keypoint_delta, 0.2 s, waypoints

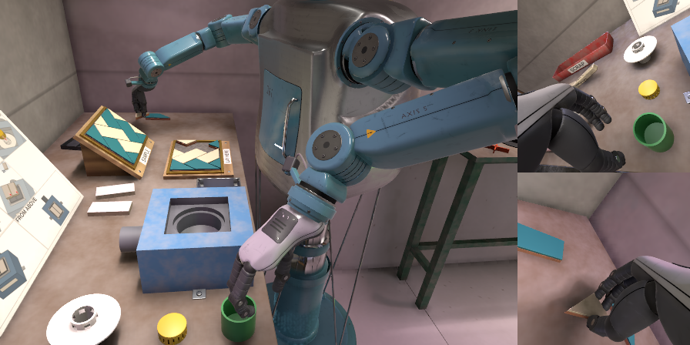R -428 435 1268, 0 100 0, -61 0 80, 19, tips 15 30 124, 24 68 126, 6 61 125. L 23 378 347, 0 100 0, 77 0 64, 42, tips 15 -18 124, 23 -75 125, 7 -75 126. Base. Camera 490, 2 47 88, 100 -5 0

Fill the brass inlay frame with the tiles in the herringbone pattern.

R515484478495500515503500481t501512497i499493499m500495498 L500500500504500503497500497t500500500i500501500 B500500500
